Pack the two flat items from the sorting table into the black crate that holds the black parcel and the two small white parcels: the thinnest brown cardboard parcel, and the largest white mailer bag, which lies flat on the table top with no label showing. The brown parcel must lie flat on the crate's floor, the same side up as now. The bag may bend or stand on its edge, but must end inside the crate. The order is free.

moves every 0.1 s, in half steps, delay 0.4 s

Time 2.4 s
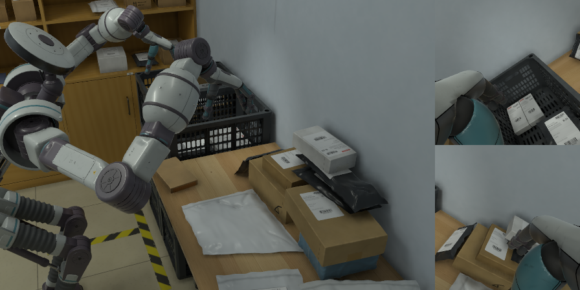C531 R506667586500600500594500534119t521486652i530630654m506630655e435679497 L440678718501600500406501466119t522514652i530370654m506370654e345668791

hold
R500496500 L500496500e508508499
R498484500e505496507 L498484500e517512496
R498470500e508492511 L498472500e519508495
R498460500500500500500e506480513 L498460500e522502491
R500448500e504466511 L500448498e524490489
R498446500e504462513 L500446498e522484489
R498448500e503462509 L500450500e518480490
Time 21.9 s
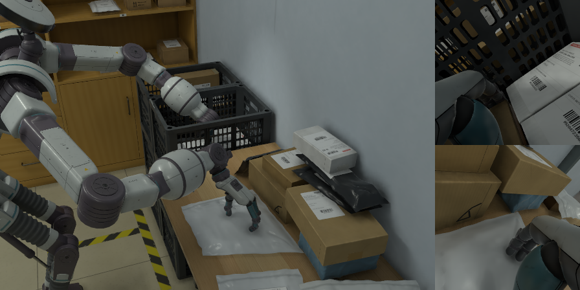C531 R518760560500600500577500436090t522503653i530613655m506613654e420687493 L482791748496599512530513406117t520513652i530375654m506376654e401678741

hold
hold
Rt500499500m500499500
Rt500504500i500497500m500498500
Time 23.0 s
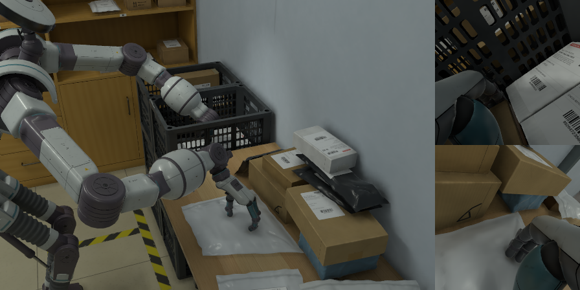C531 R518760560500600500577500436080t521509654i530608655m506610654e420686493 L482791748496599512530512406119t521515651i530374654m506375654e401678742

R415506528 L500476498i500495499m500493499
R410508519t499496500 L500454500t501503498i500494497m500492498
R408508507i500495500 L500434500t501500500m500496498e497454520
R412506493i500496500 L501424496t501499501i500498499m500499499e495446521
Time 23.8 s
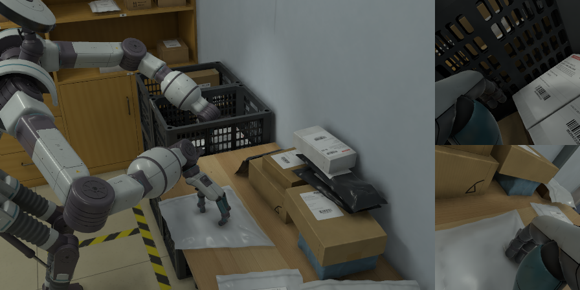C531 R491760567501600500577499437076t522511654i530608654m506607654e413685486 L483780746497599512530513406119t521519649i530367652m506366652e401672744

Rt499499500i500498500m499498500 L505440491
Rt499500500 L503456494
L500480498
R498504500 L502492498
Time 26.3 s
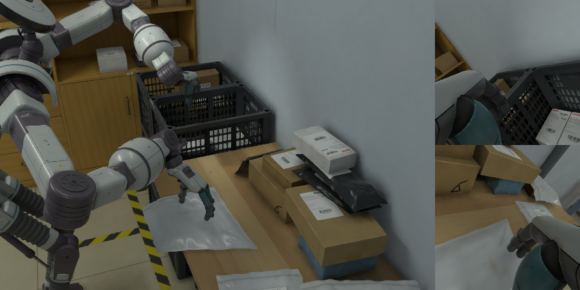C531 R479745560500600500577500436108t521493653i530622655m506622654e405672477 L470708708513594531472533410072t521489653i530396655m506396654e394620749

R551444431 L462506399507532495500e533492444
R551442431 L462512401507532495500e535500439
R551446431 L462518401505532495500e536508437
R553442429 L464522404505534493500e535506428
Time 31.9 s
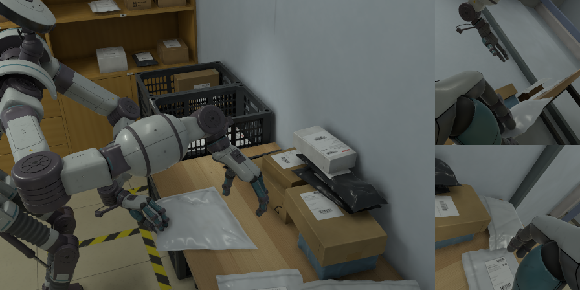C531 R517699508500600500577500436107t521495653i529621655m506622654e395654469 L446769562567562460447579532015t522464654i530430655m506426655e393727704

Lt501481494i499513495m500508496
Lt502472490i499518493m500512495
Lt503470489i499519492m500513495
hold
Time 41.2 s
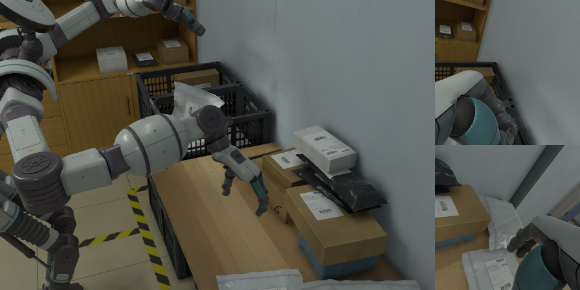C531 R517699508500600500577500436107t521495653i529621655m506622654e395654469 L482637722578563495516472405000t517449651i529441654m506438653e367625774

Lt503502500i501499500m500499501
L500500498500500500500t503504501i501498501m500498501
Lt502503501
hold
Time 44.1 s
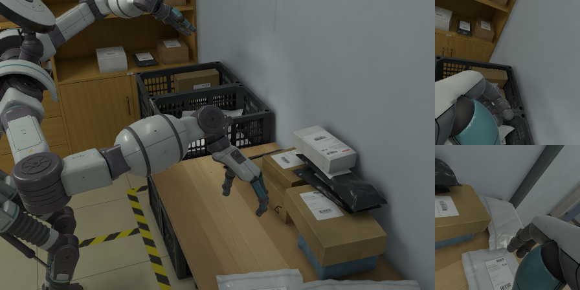C531 R517699508500600500577500436107t521495653i529621655m506622654e395654469 L469638728581559501525466409046t520476652i531409655m506410655e359627780

Lt500499500
Lt500499500
hold
hold
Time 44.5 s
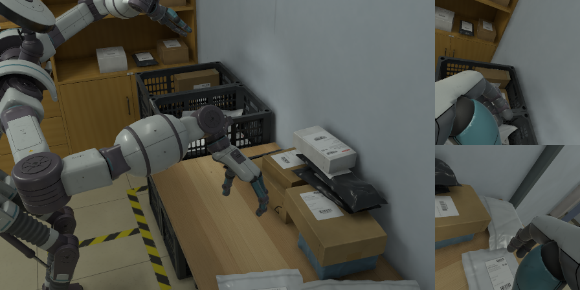C531 R517699508500600500577500436107t521495653i529621655m506622654e395654469 L466638727581559501526467409046t521475653i530409655m506410655e357627781

hold
hold
hold
hold
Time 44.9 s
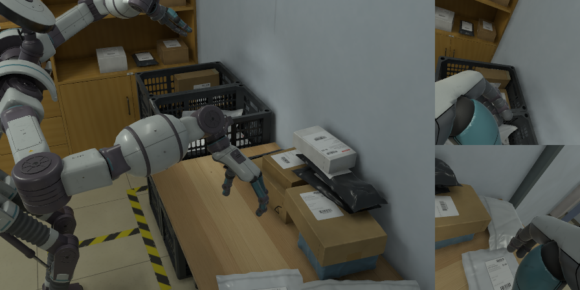C531 R517699508500600500577500436107t521495653i529621655m506622654e395654469 L466638727581559501526466409044t521474653i530410655m506410655e357627781

hold
hold
hold
hold
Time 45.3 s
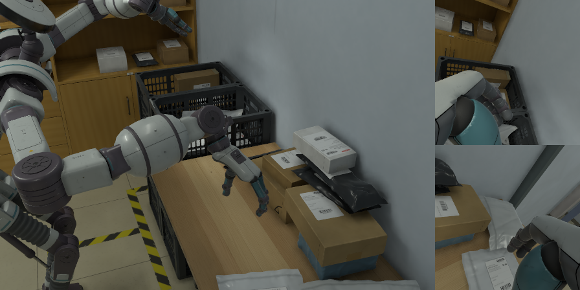C531 R517699508500600500577500436107t521495653i529621655m506622654e395654469 L466638727581559501526466409044t521474653i530410655m506410655e357627781

done
